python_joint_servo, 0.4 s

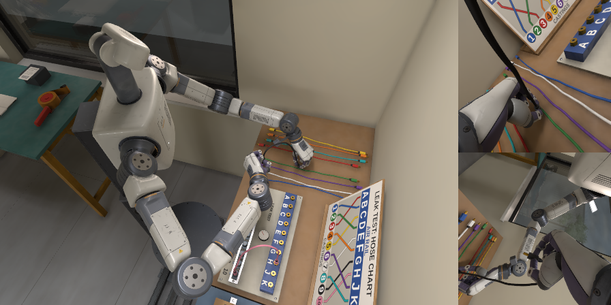R joints 56 62 -74 116 -38 35 28, 467 -75 257, 62 69 -38, -73 69 5, 1, tips 18 35 106, 18 57 109, 6 45 63, -10 42 56, -22 42 51. L joints 44 8 -42 58 48 -58 -22, 645 27 23, -7 -1 -100, -67 74 4, 2, tips 15 -33 124, 16 -57 126, 6 -43 72, -10 -40 64, -22 -40 57. Torso joints 848. Base. Camera 370 -720 1203, -3 59 -81, 99 -6 -8
right.servo_j([0.980, 1.086, -1.299, 2.019, -0.669, 0.603, 0.482])
right.gripper.move(0.001)
right.move_thumb(0.018, 0.035, 0.106)
right.move_index(0.018, 0.057, 0.109)
right.move_middle(0.006, 0.045, 0.063)
right.move_ring(-0.010, 0.042, 0.056)
right.move_little(-0.022, 0.042, 0.051)
left.servo_j([0.761, 0.148, -0.741, 1.009, 0.842, -1.007, -0.386])
left.gripper.move(0.002)
left.move_thumb(0.015, -0.033, 0.124)
left.move_index(0.016, -0.057, 0.126)
left.move_middle(0.006, -0.043, 0.072)
left.move_ring(-0.010, -0.040, 0.064)
left.move_little(-0.022, -0.040, 0.057)
torso.move(0.848)
base.move(0.000, 0.000, 0.000)

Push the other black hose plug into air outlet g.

right.servo_j([0.942, 1.094, -1.368, 2.082, -0.769, 0.324, 0.524])
right.gripper.move(0.000)
right.move_thumb(0.021, 0.060, 0.087)
right.move_index(0.025, 0.032, 0.087)
left.servo_j([0.789, 0.157, -0.727, 1.133, 0.831, -1.120, -0.273])
left.gripper.move(0.000)
left.move_thumb(0.017, -0.047, 0.120)
left.move_index(0.019, -0.044, 0.121)
left.move_middle(0.006, -0.043, 0.067)
left.move_ring(-0.010, -0.040, 0.060)
left.move_little(-0.021, -0.040, 0.055)
